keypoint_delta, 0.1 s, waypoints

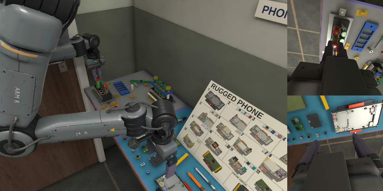R 46 571 389, 0 100 0, 51 0 -86, 94. L -267 572 935, 0 100 0, 86 0 51, 17. Base. Camera 1497, -1 60 80, 100 2 0

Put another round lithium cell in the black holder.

R500500500 L500510500496500498504500502 B500500500
